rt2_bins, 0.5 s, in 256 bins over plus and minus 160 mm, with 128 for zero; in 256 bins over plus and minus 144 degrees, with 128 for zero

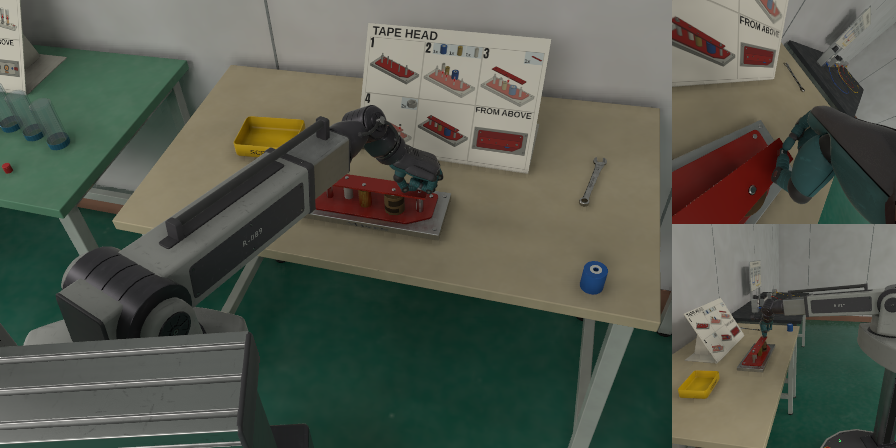R 532 -440 83, -1 2 -100, 8 -100 -2, 0, tips 17 36 104, 19 57 103, 7 33 76, -8 29 70, -17 31 62. Base. Camera -508 -346 1058, 70 6 -71, -1 -100 -10

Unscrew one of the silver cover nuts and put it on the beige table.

0 130 125 128 128 128 178 255 129 131 126 129 125 126 128 128 124 128 128 124 128 128 125 128 128 128
